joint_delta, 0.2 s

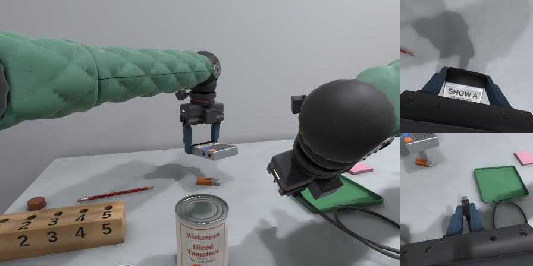R joints 90 37 -103 132 -135 106 -79, 645 -117 891, 60 -34 -73, -21 -94 26, 15. L joints 84 13 -85 68 79 -89 64, 942 -66 884, 6 1 -100, 15 -99 0, 74. Torso joints 602. Camera 346 195 1101, 89 -38 -26, -40 -92 -1

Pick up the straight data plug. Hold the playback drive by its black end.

R515476487486528524512485 L487513516542526471677490 T502
